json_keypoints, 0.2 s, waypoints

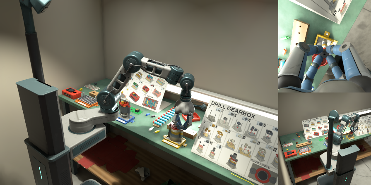R 368 -475 120, 0 1 -100, -91 42 0, 19, tips 0 -19 157, 19 0 157, 0 20 157, -20 0 157. Base. Camera -610 -928 791, 72 56 -41, 62 -79 1
{"arm": {"points": [367.8, -476.1, 240.0, 386.0, -483.8, 120.0, 350.4, -467.1, 120.0], "thumb": [0.0, -18.6, 157.2], "index": [18.5, 0.0, 156.9], "middle": [0.0, 19.6, 157.1], "ring": [-19.9, 0.0, 157.0]}, "base": [0.0, 0.0, 0.000]}

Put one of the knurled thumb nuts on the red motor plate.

{"arm": {"points": [367.9, -475.8, 240.8, 377.7, -483.5, 120.8, 359.3, -467.2, 120.8], "thumb": [0.0, -16.6, 156.1], "index": [15.5, 0.0, 155.9], "middle": [0.0, 15.6, 156.1], "ring": [-15.9, 0.0, 156.0]}}
